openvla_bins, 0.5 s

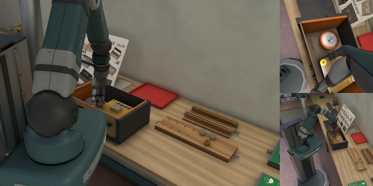R -177 36 1171, -11 98 -15, 7 15 99, 96, tips 15 -12 123, 21 106 124, 4 106 126. Base. Camera 722, 5 -88 -48

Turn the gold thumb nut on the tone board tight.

139 137 113 127 135 132 255 128 128 128 128 128 128 128 128 128 128 128 128
